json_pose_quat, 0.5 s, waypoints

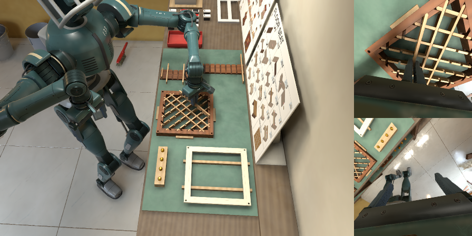R 360 -298 1188, 0 0 -100, 0 -100 0, 110. L 480 183 915, -1 0 -100, -27 -96 0, 5. Base. Camera 972 -673 2057, -35 51 -79, 84 55 -2
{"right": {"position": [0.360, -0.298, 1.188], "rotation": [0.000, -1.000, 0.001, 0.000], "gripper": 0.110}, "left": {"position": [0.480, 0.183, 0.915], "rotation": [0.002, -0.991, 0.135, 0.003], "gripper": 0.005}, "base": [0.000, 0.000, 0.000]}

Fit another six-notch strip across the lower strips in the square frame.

{"left": {"position": [0.480, 0.183, 0.908], "rotation": [0.000, -0.991, 0.135, 0.006], "gripper": 0.000}}
